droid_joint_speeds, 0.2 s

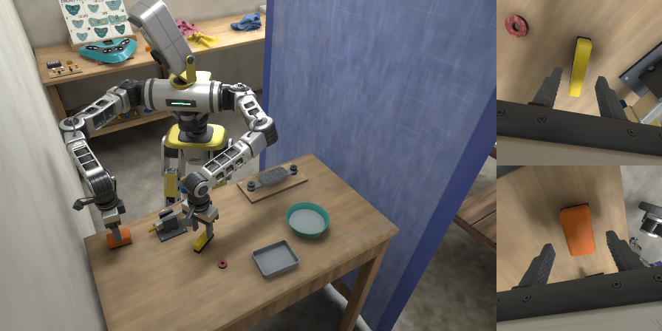R joints 90 23 -95 66 -88 86 104, 557 -145 887, 0 0 -100, -88 -47 0, 73. L joints 98 24 -108 72 -79 79 -163, 541 142 889, 0 0 -100, -47 -88 0, 48. Torso joints 366. Base. Camera 1286 344 1801, -77 -5 -64, -7 100 1

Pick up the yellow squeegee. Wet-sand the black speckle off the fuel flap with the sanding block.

[-0.01, 0.00, 0.00, -0.01, -0.01, -0.01, -0.01, 0.34, 0.00, 0.00, 0.00, 0.00, 0.00, 0.00, 0.00, 0.56, 0.000, 0.000, 0.000, 0.00]
